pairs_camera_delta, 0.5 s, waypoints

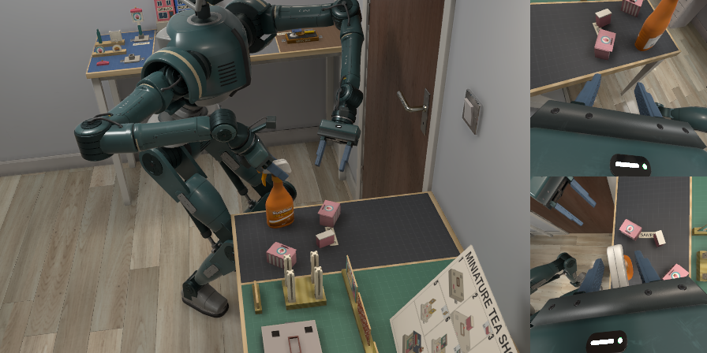R 33 -20 1505, 62 47 62, 35 55 -76, 55. L 183 -34 1673, -29 94 -17, -91 -21 36, 60. Base. Camera 1060, -6 -80 -59

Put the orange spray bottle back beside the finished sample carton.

R: position x=-17 y=-17 z=-20 | L: position x=+0 y=+0 z=+0
